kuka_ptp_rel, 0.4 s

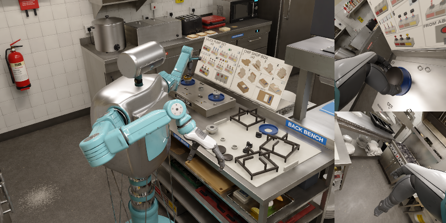R joints 124 61 -93 111 -97 82 -130, 491 -282 319, 0 0 -100, 100 0 0, 96, tips 15 -12 123, 21 106 124, 4 106 125. L joints -27 55 108 65 6 -88 21, -69 854 157, 1 0 -100, 41 -91 1, 56, tips 15 -11 125, 21 -82 125, 4 -81 125. Torso joints 349. Base. Camera 817 -1127 1006, -43 77 -47, 89 46 -5

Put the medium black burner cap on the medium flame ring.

L: PTP_REL {A1 -2.04, A2 2.20, A3 3.34, A4 -7.89, A5 -2.56, A6 4.35, A7 1.56}
L: GRIP(41.4)
